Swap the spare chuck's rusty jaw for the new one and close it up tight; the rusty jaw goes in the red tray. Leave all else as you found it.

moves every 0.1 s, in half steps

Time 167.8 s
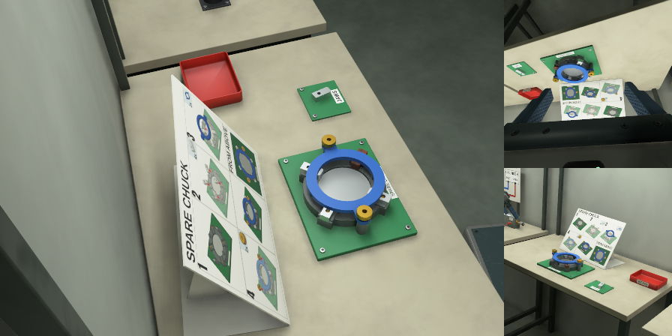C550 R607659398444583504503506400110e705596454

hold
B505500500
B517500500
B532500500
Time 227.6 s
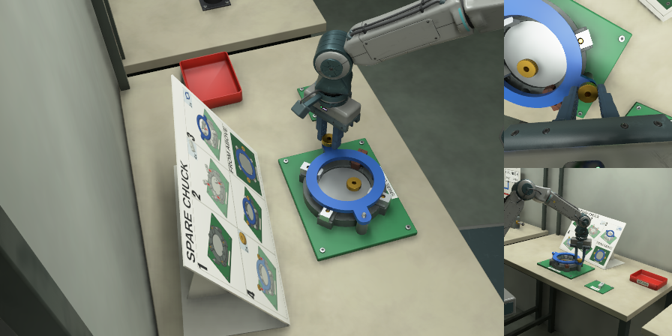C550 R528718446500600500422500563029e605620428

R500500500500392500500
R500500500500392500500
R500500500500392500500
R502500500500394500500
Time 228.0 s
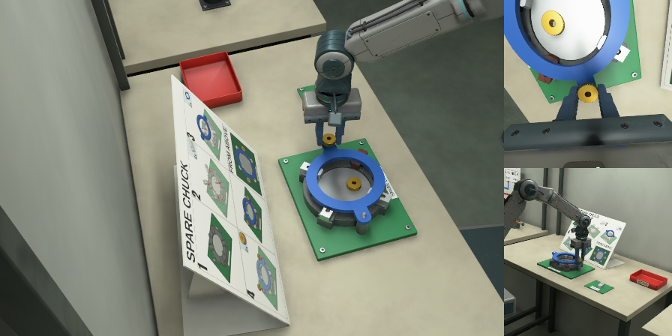C550 R528718446500600500400500496029e605619434

R502500500500394500500
R502500500500392500500
R502500500500392500500
R502500500500394498500
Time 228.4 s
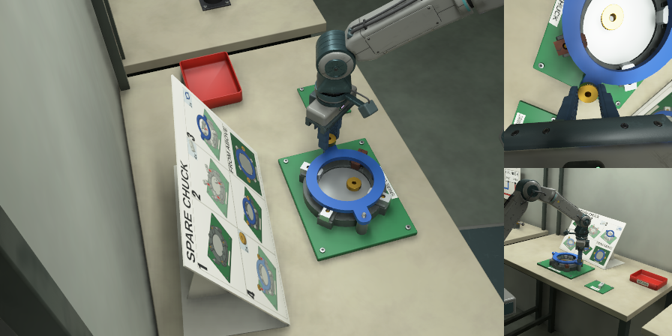C550 R528718446500600500442500418029e605618441

R502500500500394498500
R502500500500392500500
R502500501500392500500
R502500501500392498500
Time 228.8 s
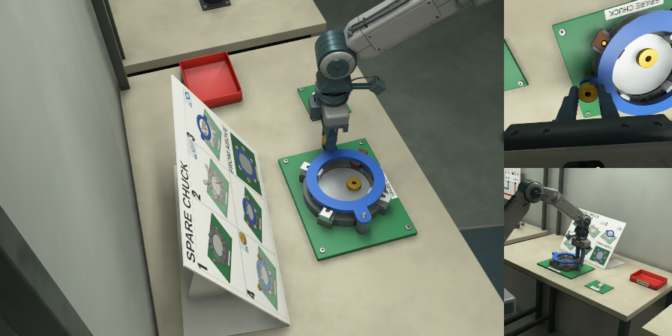C550 R528718445500600500520500402029e606617447

R502500501501394498500
R502500501502394500500
R502500501500392500500
R502500501500392500500
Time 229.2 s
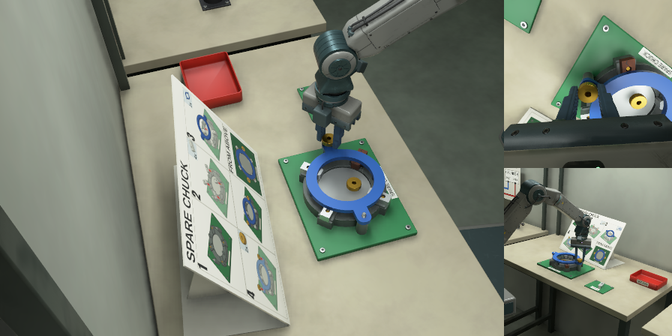C550 R528718445500600500585500448029e605618453

R502500501502394500500
R502500501502394500500
R502500501500392498500
R500500502500392498500
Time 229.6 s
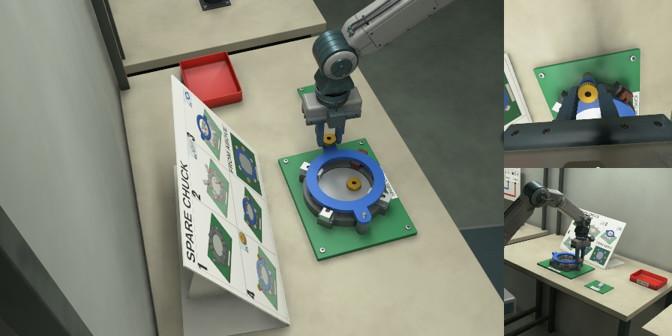C550 R528718445500600500599499516029e605619459

R500500502500394500500
R500500502500394500500
R500500502500392498500
R500500502500392500500
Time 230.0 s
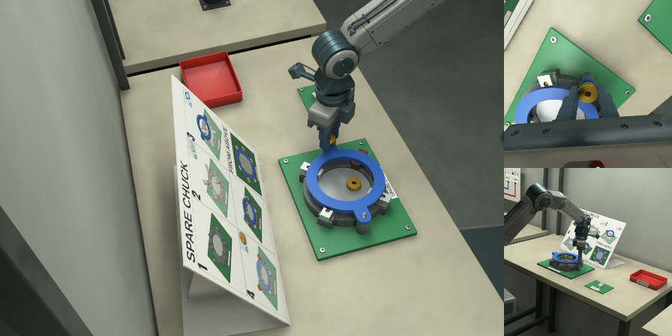C550 R528718445501600500547500588029e604621466

R500500502500394500500
R500500502502400500500
R500500502502438500500
R500500500500478500500
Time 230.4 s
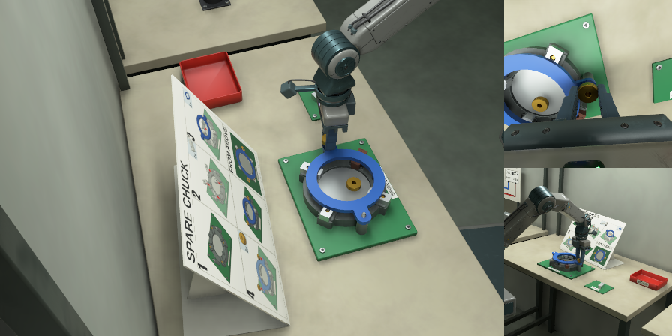C550 R528718445500600500493500600029e604623472

hold
hold
R500500502500502500510
hold
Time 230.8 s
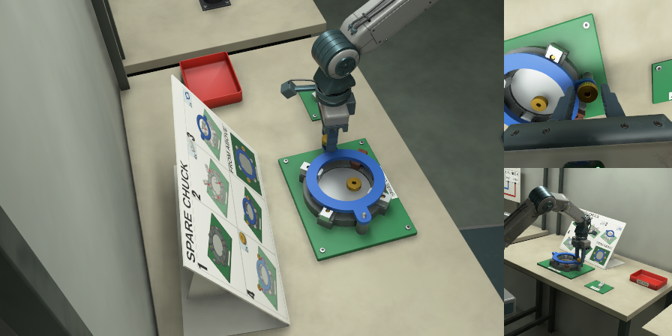C550 R528718446500600500491500600039e604623472

hold
hold
R500500498500506500500
R500500498500544500500
R500498500500586500500
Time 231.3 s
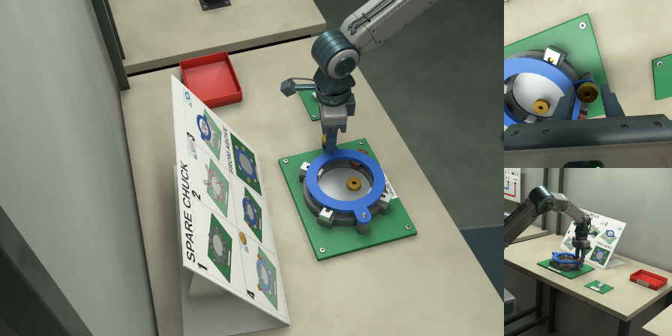C550 R528718446500600500506500600039e604622471

R500498500500604500500
R500500500500606500500
R500500500500608500500
R502500500500608500500
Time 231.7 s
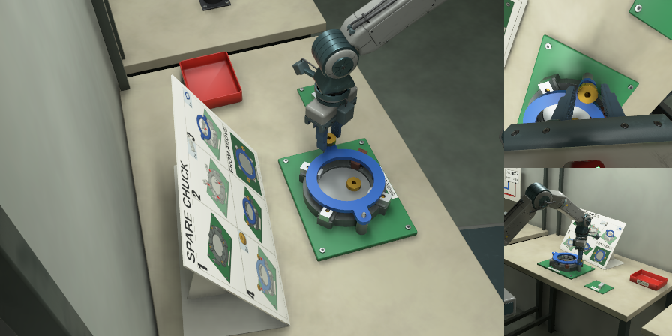C550 R528718446501600500569500573039e605620464

R500500500500606500500
R500500500500606500500
R500500500502608500500
R500500500502608500500
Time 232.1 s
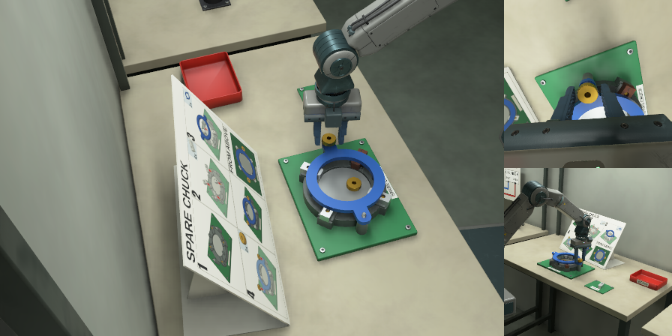C550 R528718446501600500599499490039e605618457

R500498500500606500500
R500500500500606500500
R500500500500608500500
R500500500500608500500
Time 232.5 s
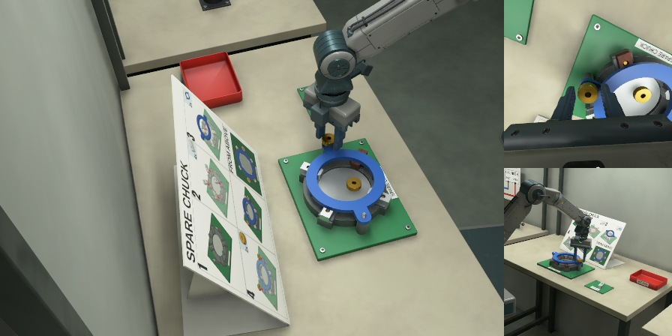C550 R528718446501600500561500421039e605618451

R500500500500606502500
R500500500500606502500
R502500500500608500500
R502500500500608500500
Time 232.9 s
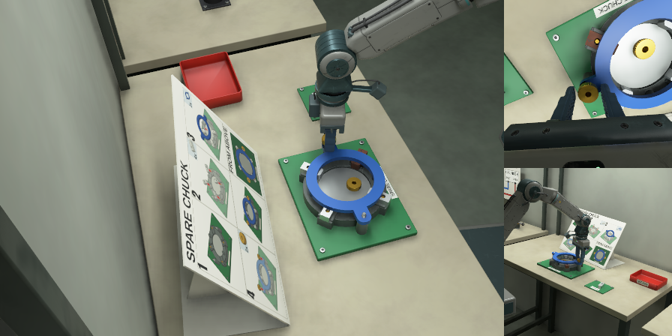C550 R528718446500600500484501401039e606617444

R500500500500606500500
R500500500500606500500
R500500500500608500500
R500500500500608500500
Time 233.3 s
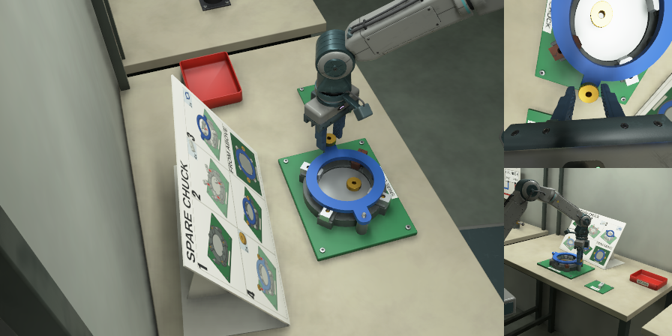C550 R528718446501600501423501436039e605618438

R500500500500606500500
R500500500500606502500
R500500500500608502500
R500500500500608500500
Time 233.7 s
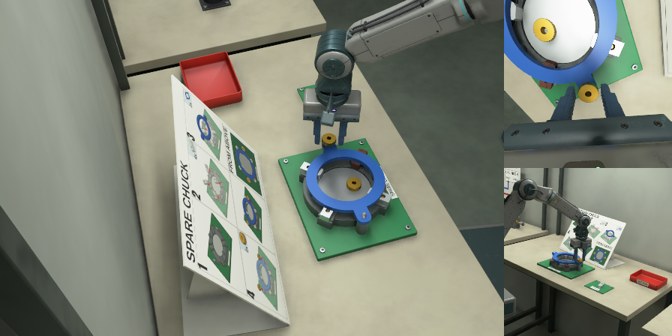C550 R528718446500600501402500522039e605619432

R500500500500606500500
R500500500500606500500
R500500500500608500500
R500500500500608500500
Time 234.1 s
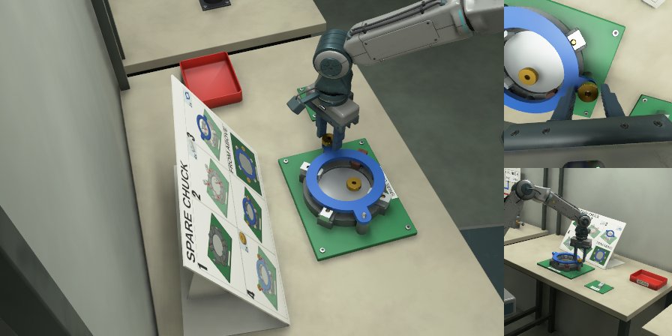C550 R528718446501600500449500586039e605621425

R500500500500606500500
R500500500500600500500
R500500500500562500500
R500500500
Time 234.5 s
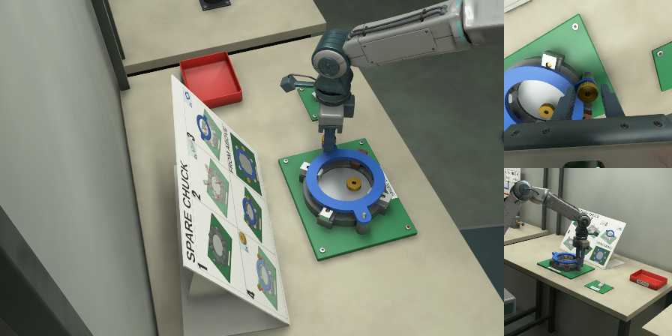C550 R528718446501600500514500599039e604624420

hold
R500502500502500500500
R500500500
hold
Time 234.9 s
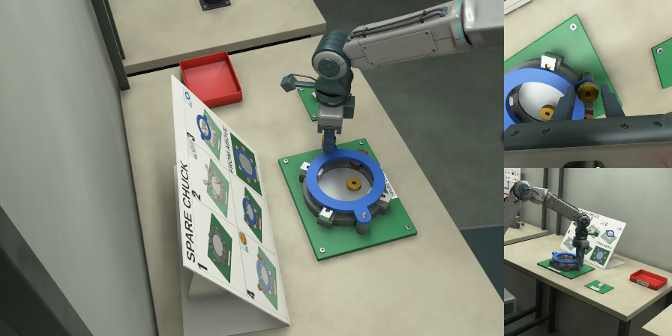C550 R528718446501600501515499599039e604624419

R500500500498500500461
R500500500
R500500500500500500500
hold
R500500500500492500500
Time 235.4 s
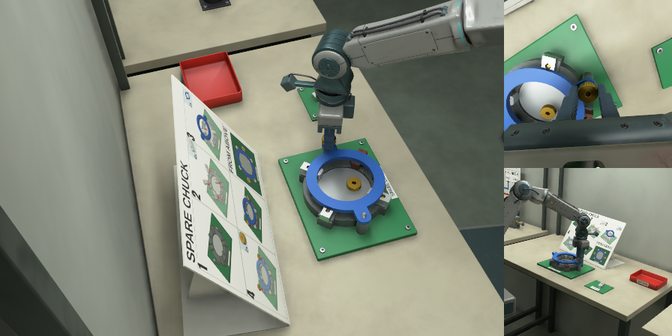C550 R528718446501600500515500599029e604624419

R500500500500454500500
R500500500500414500500
R500500500500396500500
R500500500500394500500
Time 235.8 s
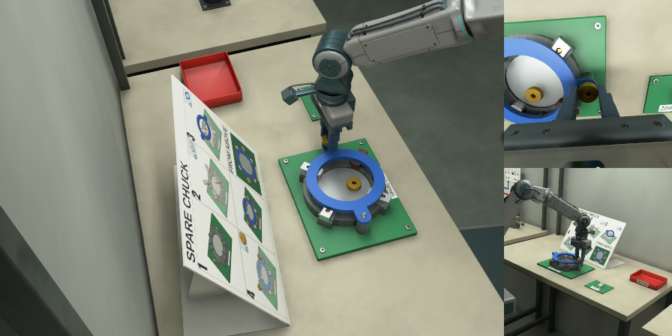C550 R528718446501600500462500593029e605622424

R500500500500394500500
R500500500500392500500
R500500500500392500500
R500500500500392500500
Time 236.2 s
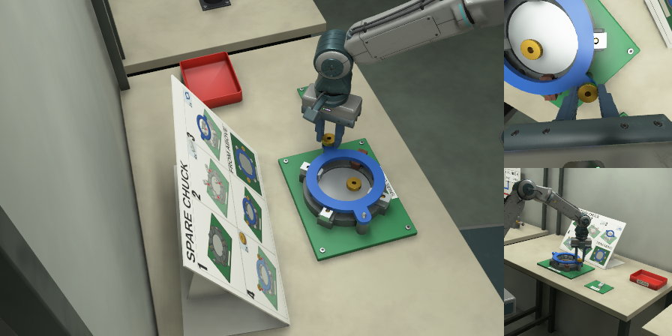C550 R528718446501600501411500545029e605619431

R500500500500394500500
R502500500500394500500
R502500500500392498500
R502500500500392498500
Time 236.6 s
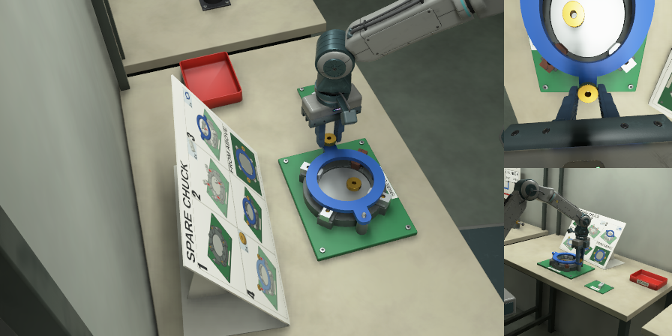C550 R528718446500600501410501457029e605618437

R502500500500392500500
R502500500500394498500
R502500500500394498500
R502498500500392498500
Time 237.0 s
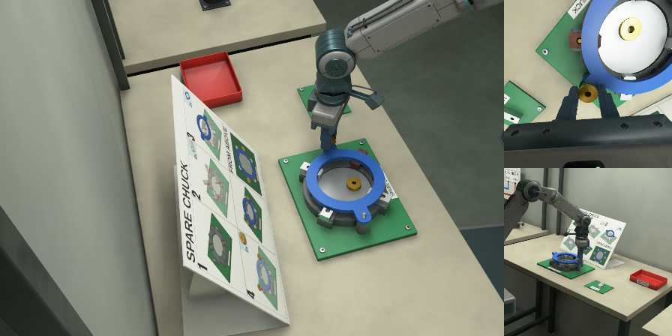C550 R528718446500600500469500405029e606617444

R502498501500392498500
R502498501500394500500
R502498501500394500500
R502498501501392498500
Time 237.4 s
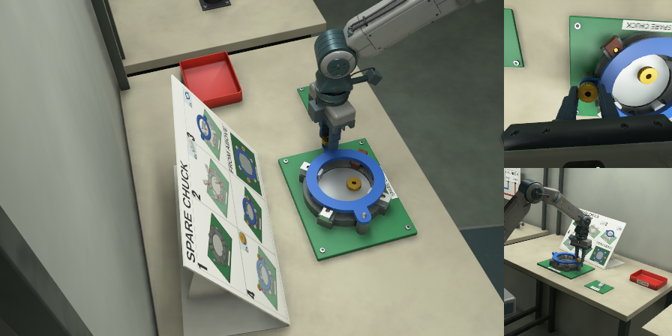C550 R528718445500600500539500408029e606617450

R502498501502392500500
R502496501500394500500
R502496501500394500500
R502496501500392500500
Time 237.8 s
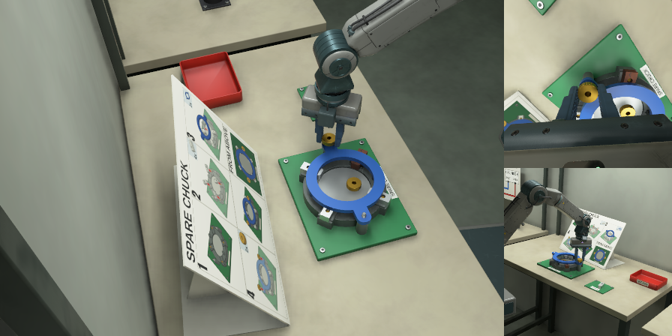C550 R528718445500600500597500475029e605618456

R502496501500392500500
R500496502500394500500
R500496502501394498500
R500494502502392500500
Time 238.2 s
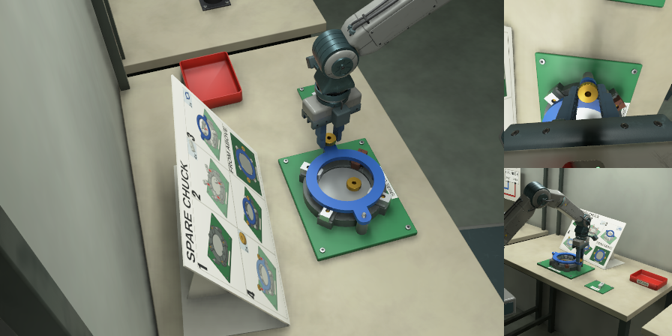C550 R528718445500600500590500544029e605619462

R500494502500392500500
R500496500500392498500
R500500500500394498500
R500502500500402500500
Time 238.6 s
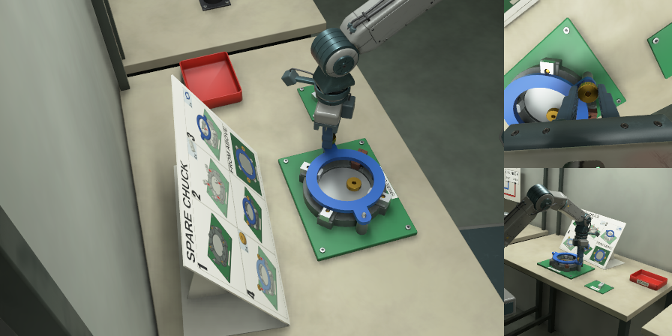C550 R528717445501600500519499598029e604622469

R502500500500438500500
R502500500500478500500
hold
hold
